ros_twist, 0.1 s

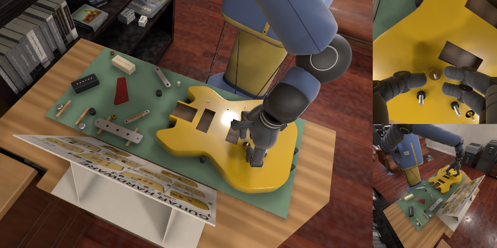R 748 244 76, -11 -7 -99, -82 -56 14, 24, tips 0 -24 159, 15 22 160, -15 22 161. Base. Camera 1154 244 716, -47 -24 -85, -56 82 8

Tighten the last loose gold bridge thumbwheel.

twist: {linear: {x: 0.001, y: -0.004, z: -0.006}, angular: {x: 0.20, y: -0.14, z: 1.34}}
gripper: {position: 0.024}
thumb: {thumb_x: 0.000, thumb_y: 0.000, thumb_z: 0.000}
index: {index_x: 0.000, index_y: 0.000, index_z: 0.000}
middle: {middle_x: 0.000, middle_y: 0.000, middle_z: 0.000}
cmd_vel: {linear: {x: 0.000, y: 0.000}, angular: {z: 0.00}}
